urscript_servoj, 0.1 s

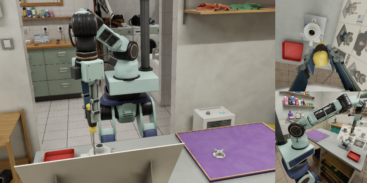R joints 42 59 60 49 -48 91 -117, 633 -226 274, 0 -1 -100, 90 43 0, 31. Torso joints 400. Base. Camera 1452 -252 636, -92 20 -34, 22 97 -2
servoj([0.7403, 1.0259, 1.0481, 0.8630, -0.8416, 1.5837, -2.0339])
rq_move(199)
set_torso([0.400])
set_base([0.000, 0.000, 0.0000])

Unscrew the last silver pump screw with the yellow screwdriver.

servoj([0.7435, 1.0290, 1.0511, 0.8662, -0.8402, 1.5783, -2.0485])
rq_move(255)
